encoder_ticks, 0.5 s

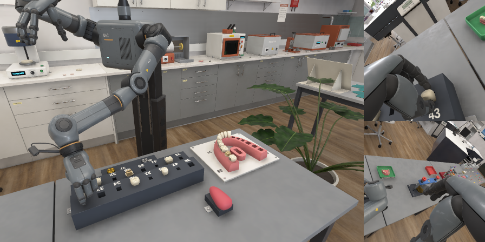R joints 106 40 -63 85 -104 94 -114, 535 67 512, 0 0 -100, 100 0 0, 96, tips 17 -13 122, 29 106 123, 6 107 125, -18 107 121. L joints 48 10 -16 37 -14 -78 89, 712 299 78, -1 0 -100, -37 -93 0, 9, tips 17 -28 124, 25 -64 125, 6 -43 75, -13 -40 67. Torso joints 802. Base. Camera 1012 770 571, -82 -37 -44, -42 91 1
3258,2506,1332,3010,859,3116,746,96,17,-13,122,29,106,123,6,107,125,-18,107,121,2592,2156,1871,2467,1886,1166,3057,9,17,-28,124,25,-64,125,6,-43,75,-13,-40,67,802,0,0,2048

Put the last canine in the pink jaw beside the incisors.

3258,2506,1332,3011,859,3116,746,96,17,-13,122,29,106,124,6,107,125,-18,107,121,2592,2156,1871,2466,1886,1167,3057,0,18,-39,121,24,-53,122,6,-43,72,-13,-40,64,801,0,0,2048
